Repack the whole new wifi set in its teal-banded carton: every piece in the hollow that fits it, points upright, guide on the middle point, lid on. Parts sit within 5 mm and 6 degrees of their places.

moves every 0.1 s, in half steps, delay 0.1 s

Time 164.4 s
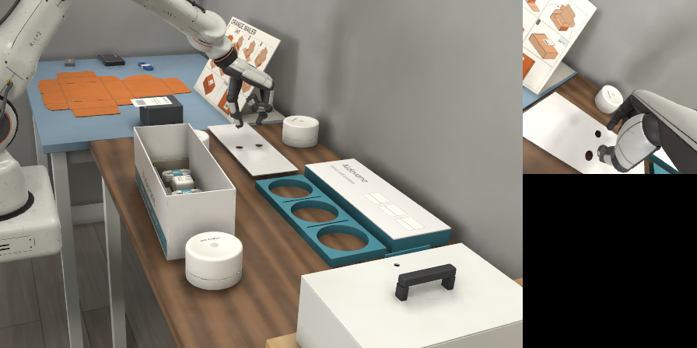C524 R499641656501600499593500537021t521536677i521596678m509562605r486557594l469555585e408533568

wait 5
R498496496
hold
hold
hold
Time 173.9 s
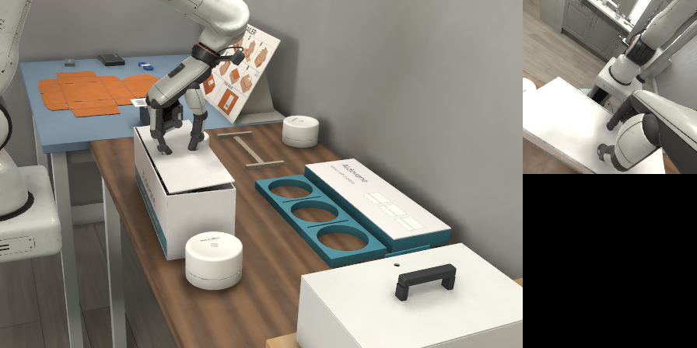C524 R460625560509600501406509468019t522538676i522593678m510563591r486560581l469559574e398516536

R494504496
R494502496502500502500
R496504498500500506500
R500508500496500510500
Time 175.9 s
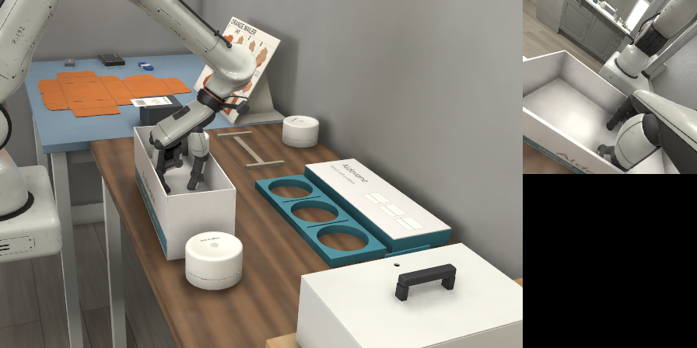C524 R459647560501600500405501468021t522536677i522594678m510563591r486560581l469559574e411523541

R500488500
R500484498
R498480498t500499500
R498478498m500500501r500500501l500500501
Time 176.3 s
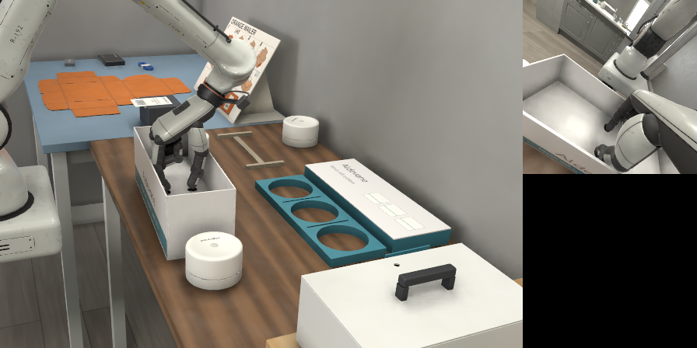C524 R459644560501600500405501468021t522537676i522595678m510563591r486560581l469559574e410522540

R498476500i500501500m500497505r500499503l501498505
R500480500m500497506r500496505l500499504
R500490498i500501500m500497506r500498508l501498507
Rm499501509
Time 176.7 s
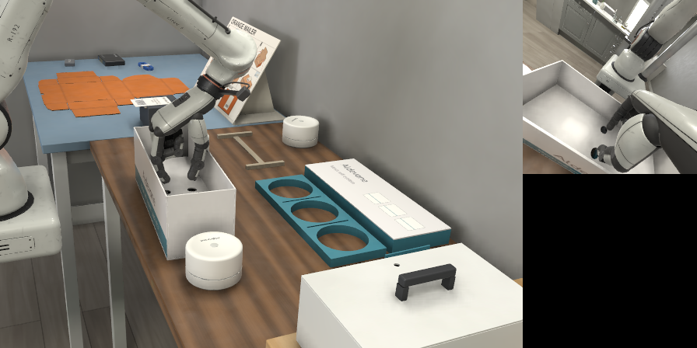C524 R459640560501600500405501468020t522536676i522596678m510560597r486557587l469557579e408521540

Rt499500500m499502506r500501505l501498504
Rm499502505r500500503l500500502
Rm500501503r500500503l501499502
R498496500
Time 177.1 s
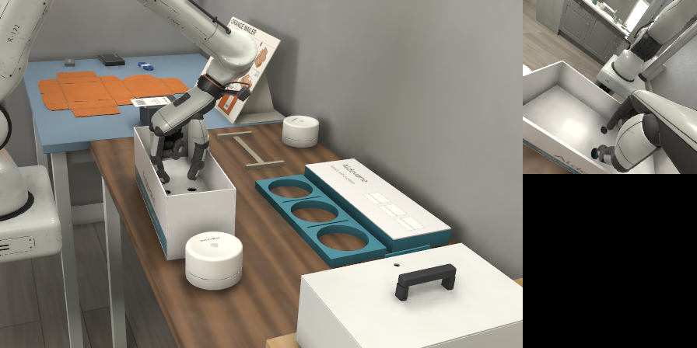C524 R459640560501600500405501468022t521536676i522597678m509562604r486557593l470556584e408521540

R498482500
R498464498
R498440498
R500422498
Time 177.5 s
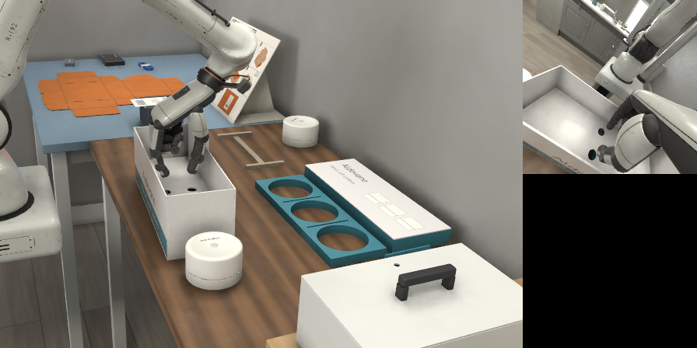C524 R459633560501600500405501468022t521536676i522597678m509562605r486557594l470555585e405519538

R502412498500498500500
R510416500500492500500t500502500i499499500
R542442506500472502500t501504499i500497499m500500499r500500499l500501499
R574472511502452504500t500501500i499499500m500500501r499500500l500501500
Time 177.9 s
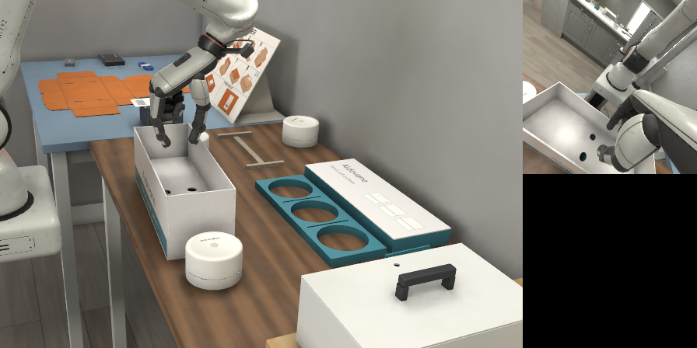C524 R463616560501600502409502459020t521538676i522596678m509562605r486557594l470555585e402518537

R594492515502440504500t500502500i500497500m500500499r500500499l500500499
R600498515502436502500t500504499i500495499m500500496r500500496l500500496
R600502515502434502500t500499500i500499500m500500501r500500501l500499500
R602502515502434502500i500502500m500500502r500500502l500500502
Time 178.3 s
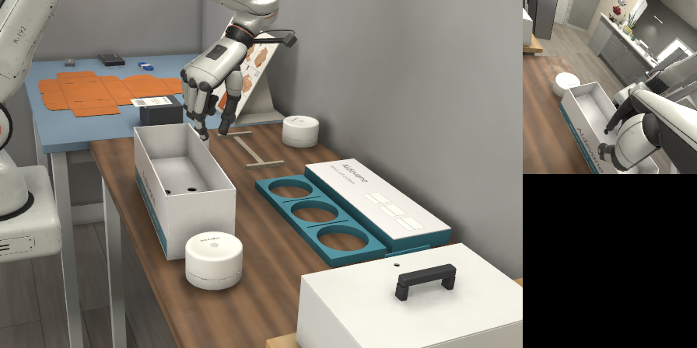C524 R484615564496600504437500422015t522541676i522592677m509562603r486557591l470555582e414526545

R600504517502434502500
R598510517502434502500
R598522515500436502500
R594538515500438500500
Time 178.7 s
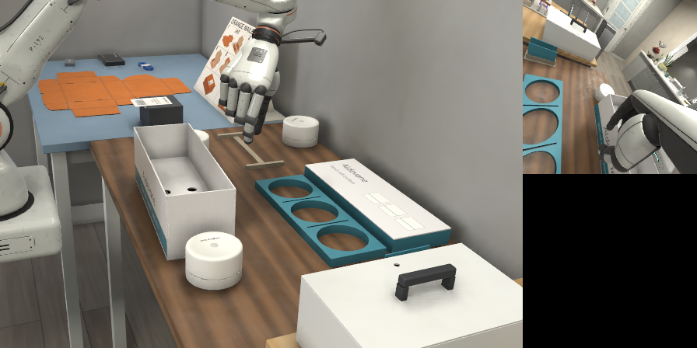C524 R505617567489599502480500402019t521538676i522595678m509562605r486557594l469556585e424535552

R586552515502442500500
R580560515502446500500
R574566513500452500500
R564566513500458498500
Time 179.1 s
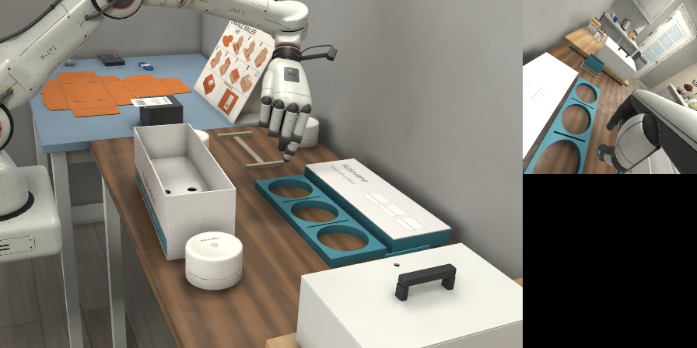C524 R522630570485599497520500402019t521538676i522595678m509562605r486557594l469556585e431544556

R546552509500468498500
R530536504502478498500
R518520502502486496500
R510510502
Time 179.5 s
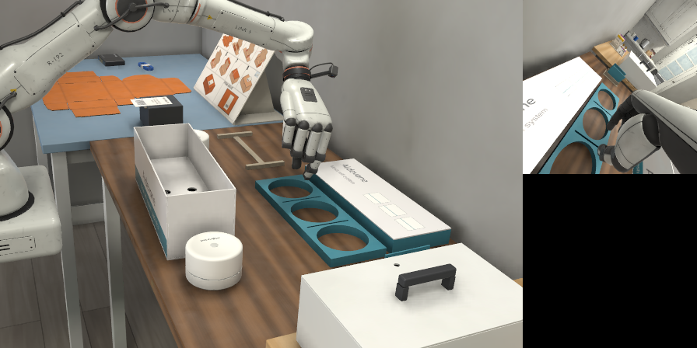C524 R530639571486599494537500407019t521538676i522595678m509562605r486557594l469556585e434548557

hold
R500500498500498498500
R500500498
hold
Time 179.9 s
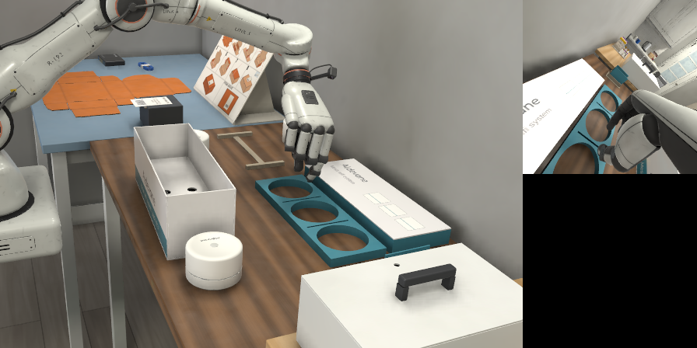C524 R531640571487599494538500408019t521538676i522595678m509562605r486557594l469556585e433548557

hold
hold
R498520498
R498542498
R500556498
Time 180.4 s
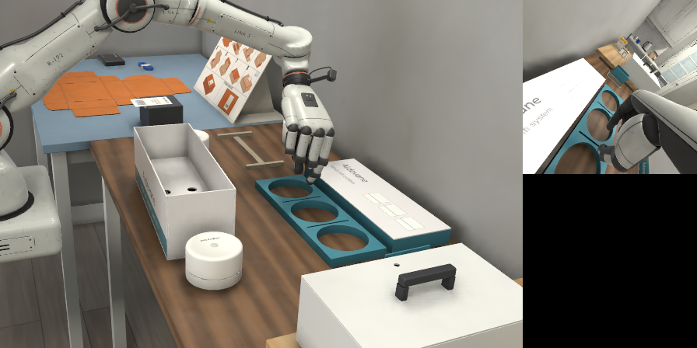C524 R531644571487599494538500408019t521538676i522595678m509562605r486557594l469556585e434550557

R500554500
R498550498
R498538498
R498528498
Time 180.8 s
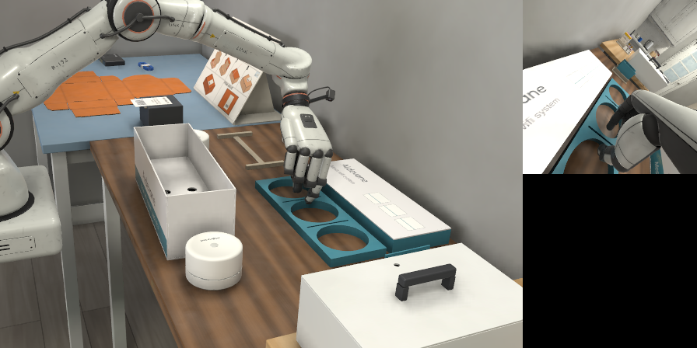C524 R531655571487599494538500408019t521538676i522595678m509562605r486557594l469556585e437554559

R500520498
R498510498
hold
hold
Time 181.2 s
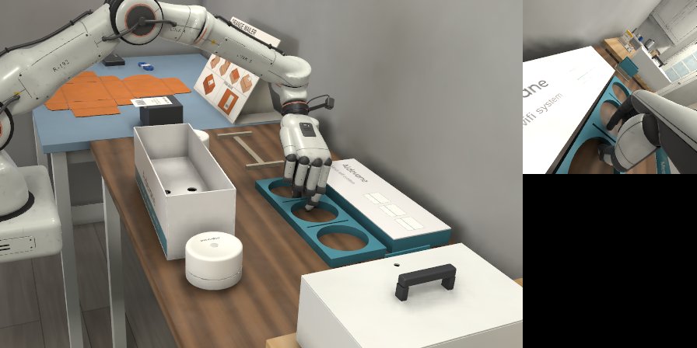C524 R531658571487599494538500408019t521538676i522595678m509562605r486557594l469556585e437555559

R500498500t500502500i499499500
Rt500508500i500493500
Rt500511500i501490500
Rt500510500i501489500
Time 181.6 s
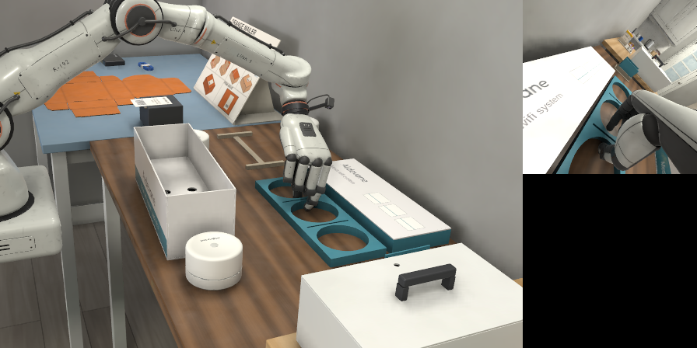C524 R531658571487599494538500408009t521545676i522589678m509562605r486557594l469556585e437555559

R498498498t500509500i501490500
Rt500502499i500496499m500500499r500500499l501500499
Rt501508497i501491497m500500496r500500496l501500496
Rt501515494i502485494m500499495
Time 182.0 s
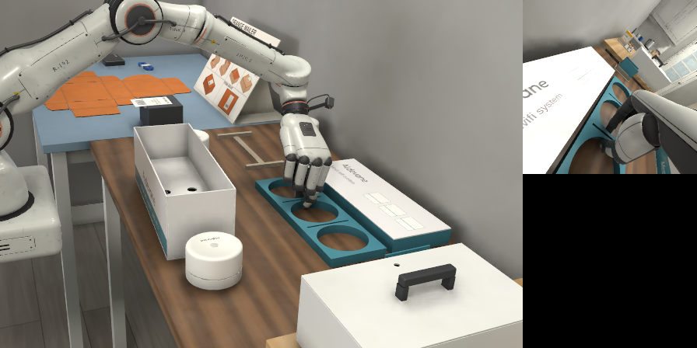C524 R531658571487599494538500408002t522549676i522583678m509562604r486557592l470556583e437555559

Rt502516495m500500495r500500496l501501496
Rt502516495i503484494m500500495r500500496l501501496
Rt501516495m500500496r500500496
Rm500500496r500501496l500501497
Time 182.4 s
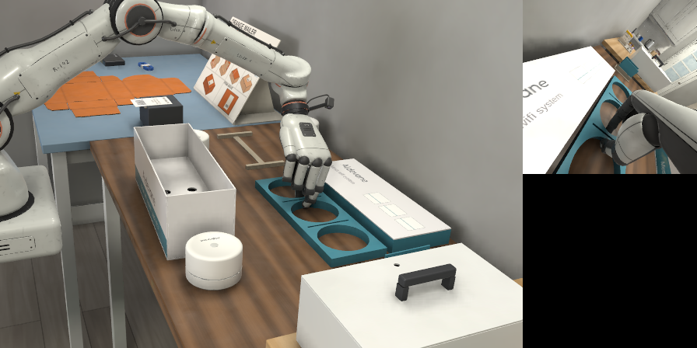C524 R531658571487599494538500408000t522550676i523582677m509562597r486557587l470557578e437555559

Ri502485495m500500496r500501496l500501497
R498494498m500500496r499501496l500501497
R498482498m500500496r499501496l500501497
R498464500t502516495m500501496l500501497
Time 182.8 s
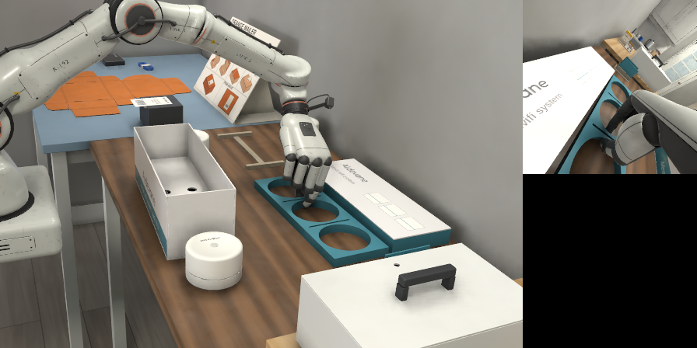C524 R531657571487599494538500408000t521551676i523582677m510562593r486558582l470558574e437554559

R494440500
R484422500m500502498r500502499l500501499
R466412500
R448416499498502498500
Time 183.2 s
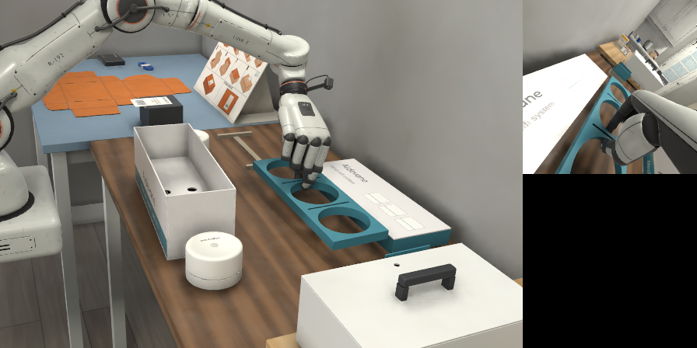C524 R527642572487599495538500408001t521551675i523582678m510564589r486560580l469559572e431545557

R436416501r499502499
R430420501500502498500
R426428499
R418436501500502500500
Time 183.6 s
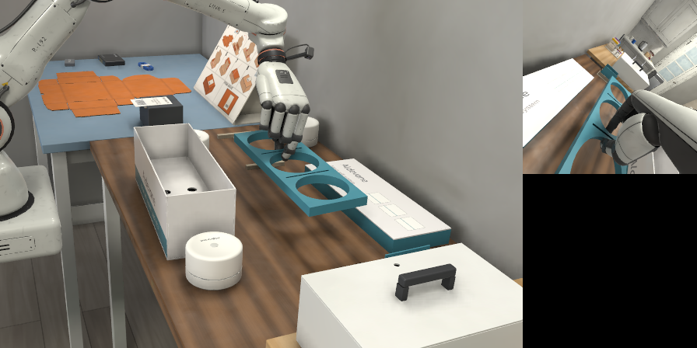C524 R513625572490599495537499407001t521551675i523582678m510564589r485561580l469560572e418531552

R408448501498504500500
R400462501498504500500
R398482501500502498500
R396494503500502498500
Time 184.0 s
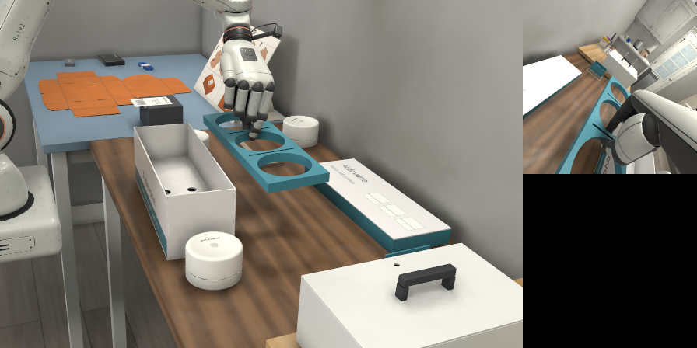C524 R493617573493600495535498406001t521551675i523582678m510564589r485561580l469560572e402520547

R396500503498504500500
R396500501498504500500
R394500501500504500500
R398500501500504500500
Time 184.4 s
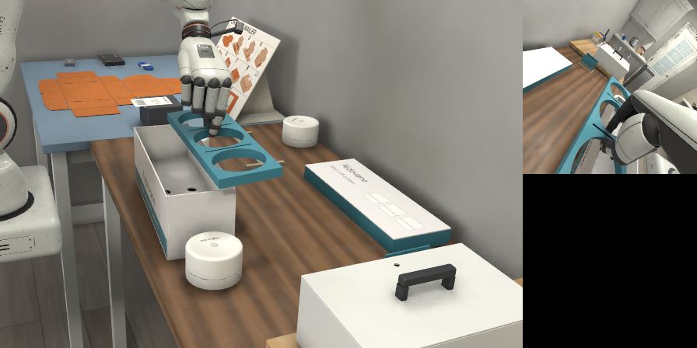C524 R471617574496600495533497406001t521551675i523582678m510564589r485561580l469560572e388514540

R416500501
R444500501500502502500
R466500500
R482500498
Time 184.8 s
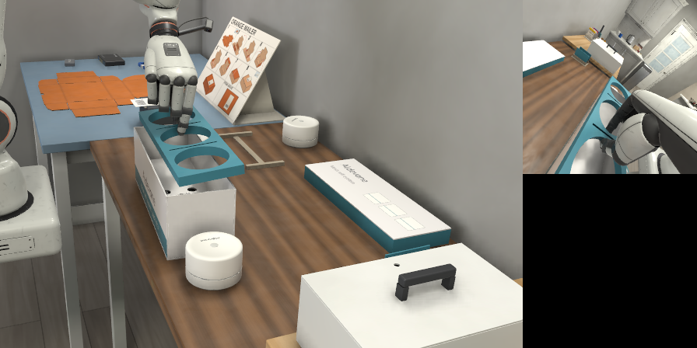C524 R457617574496600495532497405001t521551675i523582678m510564589r485561580l469560572e381512536

R492500498
R498500498498500500500
hold
hold
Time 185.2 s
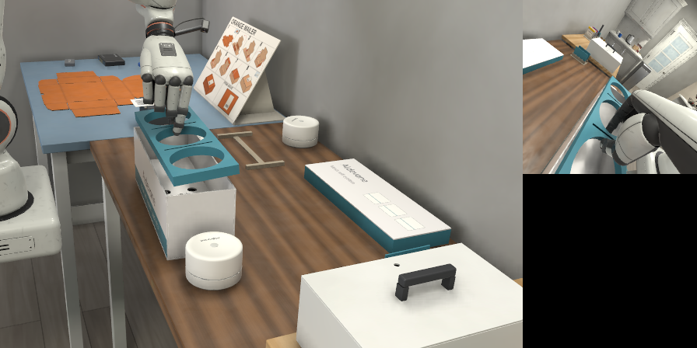C524 R456617574496600494532496405001t521551675i523582678m510564589r485561580l469560572e381512536

hold
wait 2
R498510500498502498500
R496520502494504498500
R498524502494504498500
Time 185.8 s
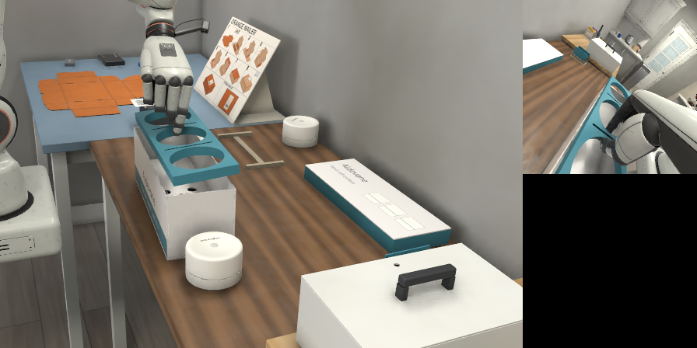C524 R456618574497600493531494405001t521551675i523582678m510564589r485561580l469560572e383513538

R500520502
R498512502
R496506504
R498504502504500502500
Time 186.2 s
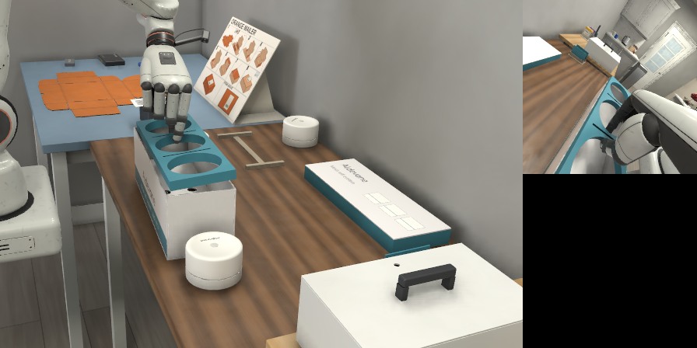C524 R456622575497600491529492405001t521551675i523582678m510564589r485561580l469560572e384513540

R498506500506500502500
R496504498
R492502496502500500500
R492502498502500502500
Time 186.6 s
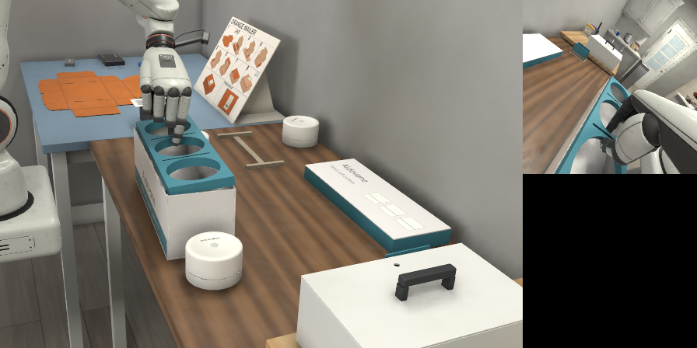C524 R455623575496600494529495405001t521551675i522583678m510564589r485561580l469560572e384513539

R494504498500500506500
R500506500498500510500
R502512500496500510500
R502520498496500508500
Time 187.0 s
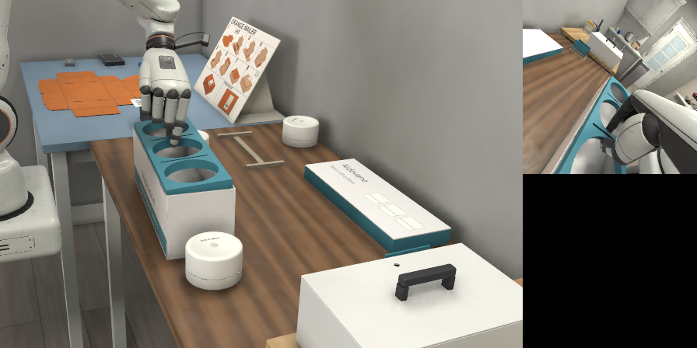C524 R454625575491599493530496405001t521552675i522583678m510564589r485561580l469560572e386514541

R500526498498500506500t503514496i503483494
R500532498
R500536498
R500538498
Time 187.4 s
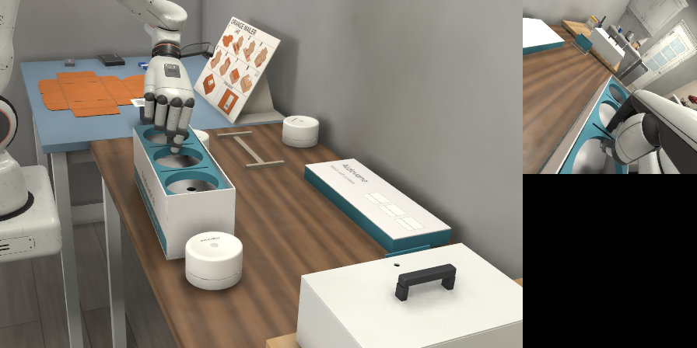C524 R455631575488599492530495405001t521551675i523583678m510564589r485561580l469560572e389516545

R500536498
R498536498
R500536498
R500536498
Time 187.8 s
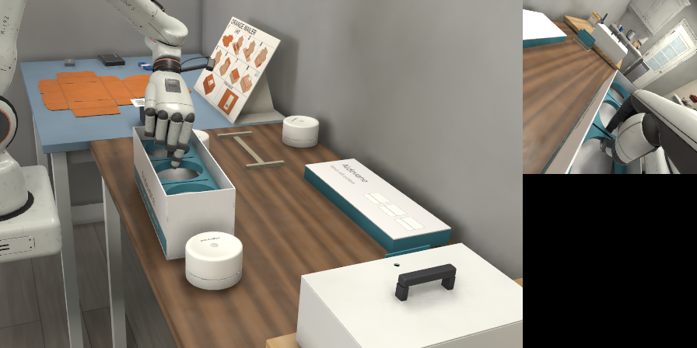C524 R455640575488599491530495405001t522551676i523582678m510564589r485561580l469560572e392517548

R500532498t502511497i502487496
R498520498t501504499i501496499
Rt500499500i500501500
Rt500499500i500501500
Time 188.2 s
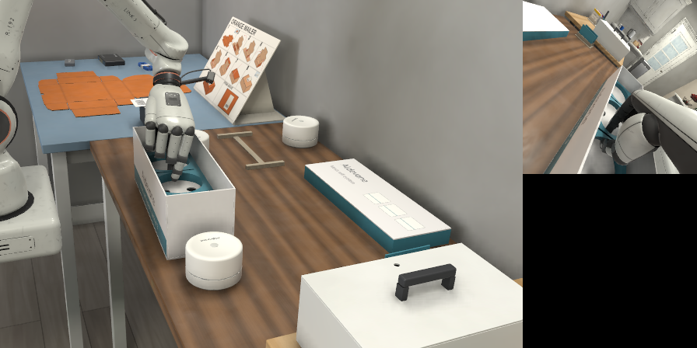C524 R455645575488599491530495405002t521551676i523583678m510564589r485561580l469560572e394518550

Rt500498500i499501500
Rt500497500i499502500
Rt500495500i499504499
Rt500495500
Rt500495500i500502500
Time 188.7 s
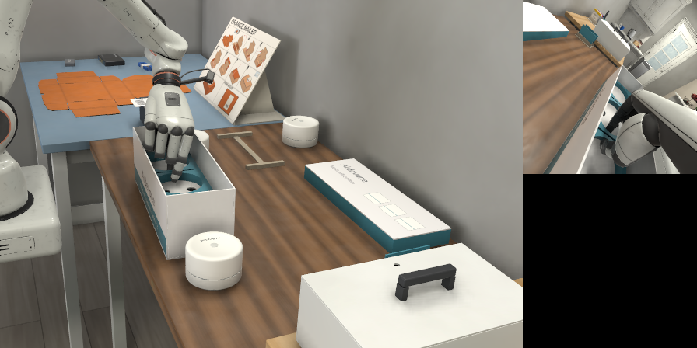C524 R455645575488599492530495405007t521547675i522587678m510564589r485561580l469560572e394518550

hold
Rr501500500l499500500
Rt501498501
Rt501499501
hold
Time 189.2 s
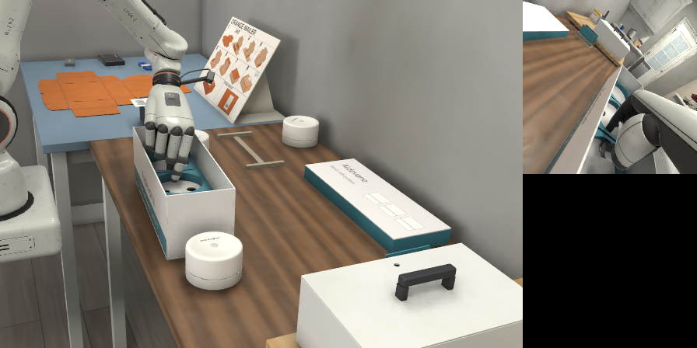C524 R455645575488599492530496405011t521544676i522589678m510564589r486561580l467560572e394518550

R500500498r499500500l501500500
R500498498
R500482498t501500500
R500462498
R500436498i500501500m500497505r500499502l501499502
R500416498t499499500m500499505r500497509l502496505
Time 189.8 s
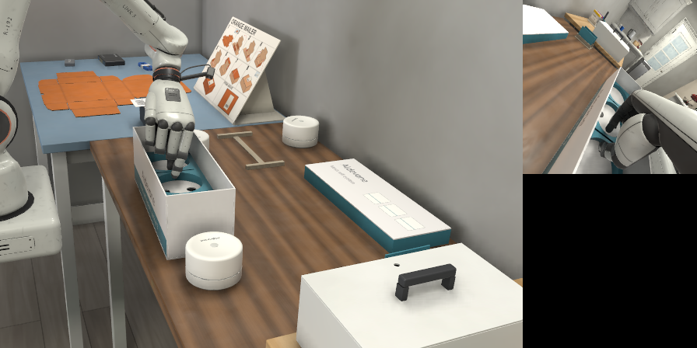C524 R455640575488599492530496405011t522544676i522589678m510564589r486561580l468560572e391516547

R500402498t499499501i499501500m499499510r500498506l502497508
R500400494498502502500t499496501i499503500m499500507l501499505
R506410476498508500500t500491500i499509500m499500504r500500503l500500502
R517424454500516498500t500486500i500513500m500500503l500500502
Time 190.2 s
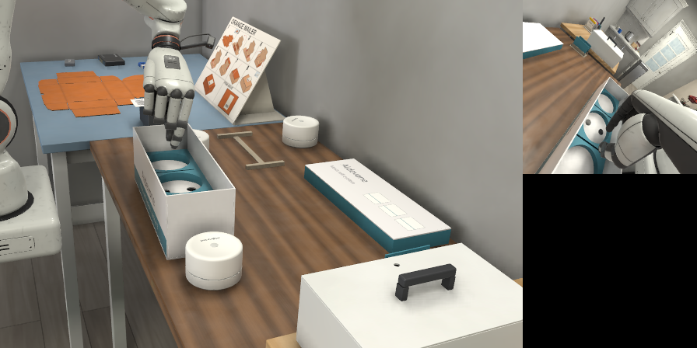C524 R455619574488599492529496404014t521541677i522592678m509562599r486559587l469556580e385513539

R527446426502526498500t501483500i500517500m500500503r500500503
R533470404500532498500t500482500i500517500m500500503r500500503l501500502
R535488394500534496500t500482500i500517500m500500503r500500503l501500502
R535494394500536494500t500482500i500517500m500500503l501500502
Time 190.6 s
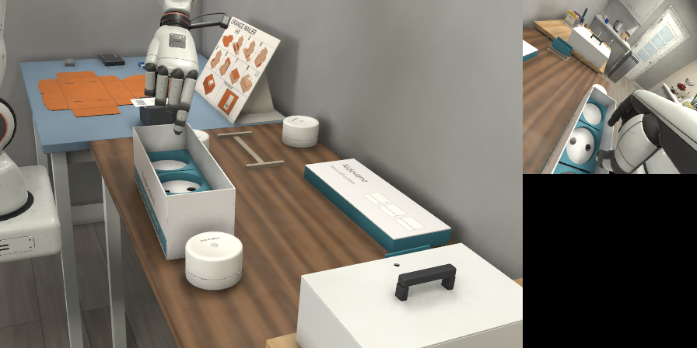C524 R461609558489599496509497400046t521521677i522613678m509562603r486558591l469556582e383512532

R535498394498536494500t500483500i500517500r500499502l500500502
R537500392498536494500t500483500i500517500l500499502
R535500394498536496500r500499501
R535500394498536494500
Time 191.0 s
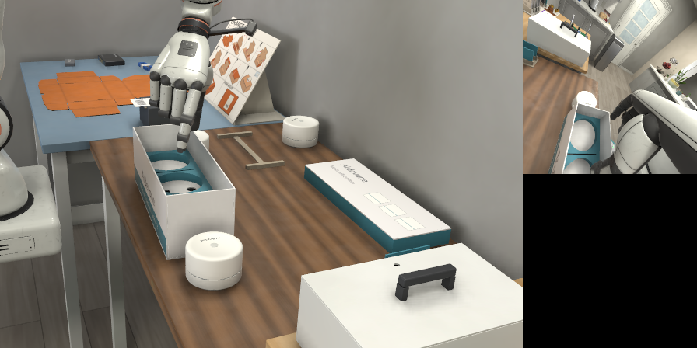C524 R469609536492600500482499402080t521498677i521636678m509562605r486557593l469555585e386512529

R535504396498536494500
R535510394496536494500
R535526398496536494500
R531544406496532494500
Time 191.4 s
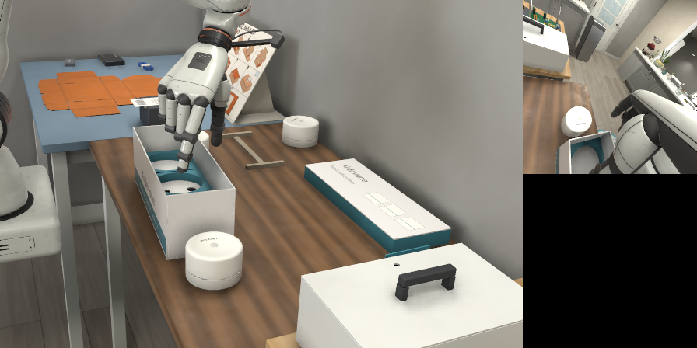C524 R476610514496600502457500410084t521495677i521639678m509562605r486557594l469555585e394514526

R525564420496526496500
R521576434496522496500
R515568456496516496500
R508554474
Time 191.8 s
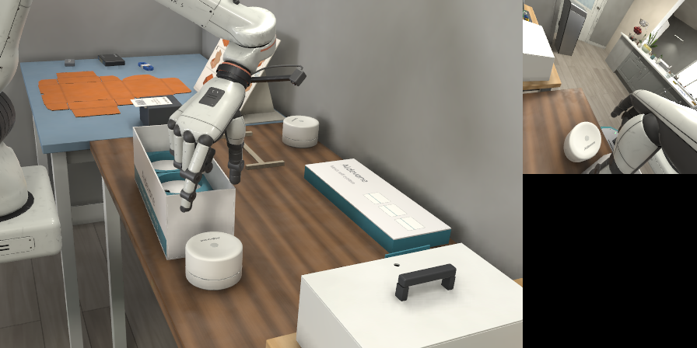C524 R482624498498600501440500420084t521495677i521639678m509562605r486557594l469555585e406518524

R502530488498504498500
R498516494
hold
hold
